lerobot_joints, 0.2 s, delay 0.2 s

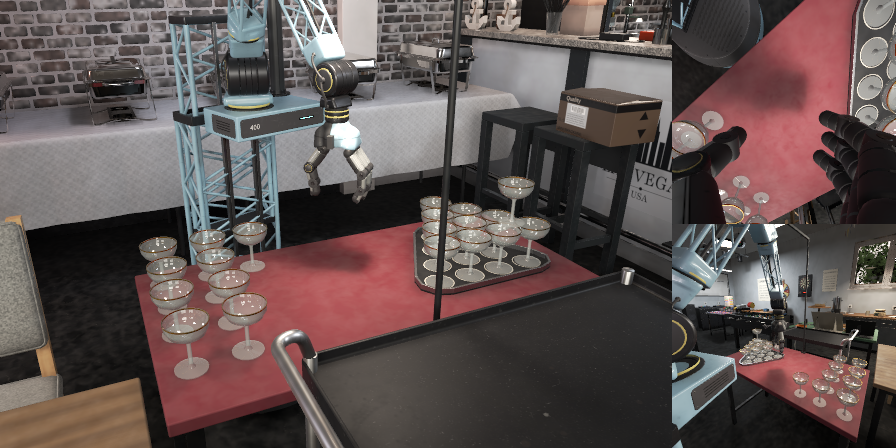R joints 28 30 21 119 -18 33 -26, 618 -103 217, 2 0 -100, 85 53 2, 102, tips 0 -63 176, 30 54 178, 0 62 179, -30 54 178. Torso joints 551. Base. Camera 1633 -997 689, -70 61 -39, 66 75 -1
{"j1.pos": 27.7, "j2.pos": 30.1, "j3.pos": 20.6, "j4.pos": 118.8, "j5.pos": -18.5, "j6.pos": 32.8, "j7.pos": -26.2, "grip.pos": 67, "thumb_x.pos": 0.0, "thumb_y.pos": -63.1, "thumb_z.pos": 176.0, "index_x.pos": 30.3, "index_y.pos": 54.3, "index_z.pos": 178.1, "middle_x.pos": 0.0, "middle_y.pos": 62.3, "middle_z.pos": 178.6, "ring_x.pos": -30.3, "ring_y.pos": 54.5, "ring_z.pos": 177.8, "t1.pos": 550.9, "forward.pos": 0.0, "left.pos": 0.0, "turn_left.pos": 0.0}

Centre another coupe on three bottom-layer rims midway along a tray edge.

{"j1.pos": 38.5, "j2.pos": 28.6, "j3.pos": 21.0, "j4.pos": 124.9, "j5.pos": -20.7, "j6.pos": 29.1, "j7.pos": -35.4, "grip.pos": 67, "thumb_x.pos": 0.0, "thumb_y.pos": -63.1, "thumb_z.pos": 175.6, "index_x.pos": 30.3, "index_y.pos": 54.3, "index_z.pos": 178.1, "middle_x.pos": 0.0, "middle_y.pos": 62.5, "middle_z.pos": 178.6, "ring_x.pos": -30.3, "ring_y.pos": 54.5, "ring_z.pos": 177.8, "t1.pos": 550.2, "forward.pos": 0.0, "left.pos": 0.0, "turn_left.pos": 0.0}
